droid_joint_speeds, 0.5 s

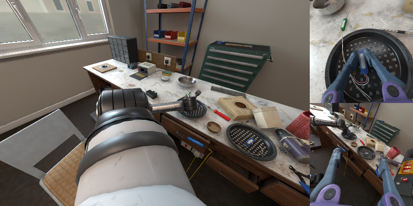R joints 18 18 -8 135 -107 77 -23, 398 -69 242, 32 91 -25, 95 -32 6, 100. L joints -6 46 0 116 1 -79 -115, 462 525 23, 54 56 -63, 72 -69 0, 16. Torso joints 175. Camera 65 81 494, 22 73 -64, 96 -29 0

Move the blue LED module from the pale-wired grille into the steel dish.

[0.00, 0.00, 0.00, 0.00, 0.00, 0.00, 0.00, 0.00, 0.02, 0.03, 0.02, 0.02, 0.04, -0.04, -0.02, 1.00, 0.000]
